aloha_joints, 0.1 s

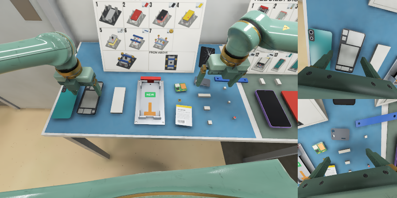R joints 93 61 -97 115 -127 96 -147, 437 -286 903, 0 0 -100, -13 -99 0, 110. L joints 88 44 -96 105 107 -95 82, 470 201 869, 1 0 -100, -15 -99 0, 86. Torso joints 305. Base. Camera 146 -7 1324, 51 -5 -86, -11 -99 0
[1.536, 0.771, -1.674, 1.837, 1.871, -1.650, 1.433, 0.78, 1.627, 1.062, -1.699, 2.007, -2.216, 1.680, -2.561, 1.00, 0.305, 0.000, 0.000, 0.000]

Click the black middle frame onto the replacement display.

[1.503, 0.759, -1.679, 1.828, 1.832, -1.625, 1.423, 0.78, 1.627, 1.062, -1.699, 2.007, -2.216, 1.680, -2.561, 1.00, 0.305, 0.000, 0.000, 0.000]
